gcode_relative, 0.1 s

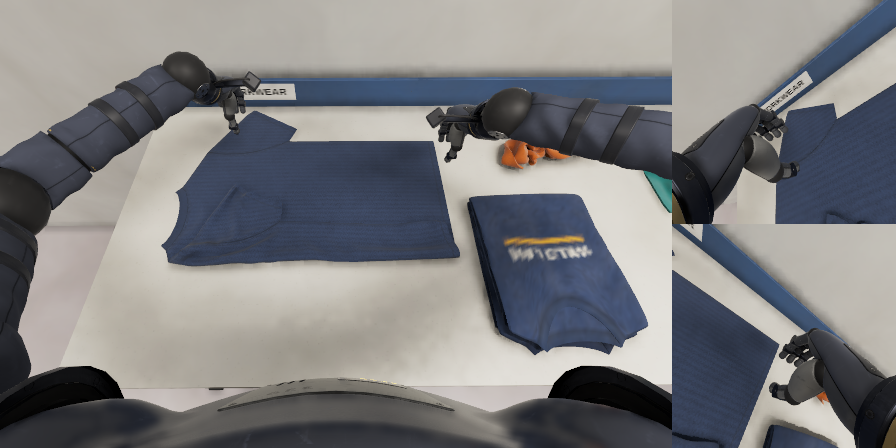R 610 -248 942, 5 0 -100, 100 0 5, 42, tips 15 19 125, 21 75 125, 4 76 125, -12 76 122, -28 78 109. L 700 233 943, 5 0 -100, -100 0 -5, 50, tips 15 -15 125, 21 -80 125, 4 -80 125, -12 -80 121, -27 -82 109. Base. Head 0 60. Camera 116 0 1457, 50 0 -87, 0 -100 0

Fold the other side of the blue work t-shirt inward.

T1 G91 G1 X-0.1 Y0.4 Z-11.6 A0.0 B0.0 C0.0 S42.3
T2 G91 G1 X-0.1 Y-0.2 Z-11.4 A0.0 B0.0 C0.0 S49.9
